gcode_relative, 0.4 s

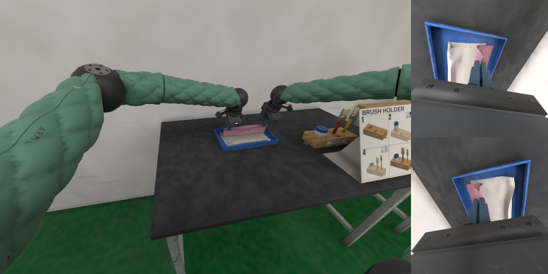R 804 -557 87, 37 -3 -93, -92 7 -37, 2. L 819 -349 86, 38 -3 -93, 92 -7 38, 2. Base. Camera 149 -31 506, 81 -22 -55, -27 -96 0

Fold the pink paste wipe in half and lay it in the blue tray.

T1 G91 G1 X-30.3 Y2.2 Z-33.6 A0.0 B0.0 C0.0 S3.8
T2 G91 G1 X-30.2 Y2.5 Z-33.6 A0.0 B0.0 C0.0 S4.5
